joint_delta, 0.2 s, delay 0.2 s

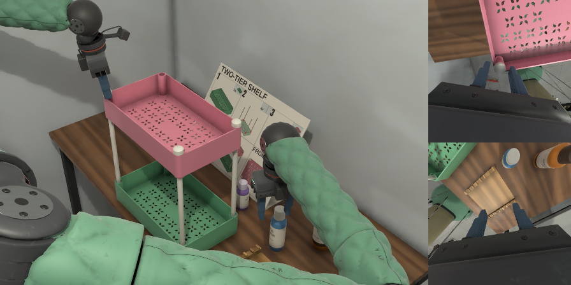R joints 66 40 -83 109 70 -88 3, 699 -109 947, 0 0 -100, 91 -42 0, 55. L joints 67 81 -72 135 80 -82 30, 552 389 1108, 13 -6 -99, -39 -92 0, 40. Torso joints 810. Base. Camera -27 -769 1879, 51 62 -60, 78 -63 0

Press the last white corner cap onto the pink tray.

R500499500499500500500500 L517492526437529477464496 B500500500
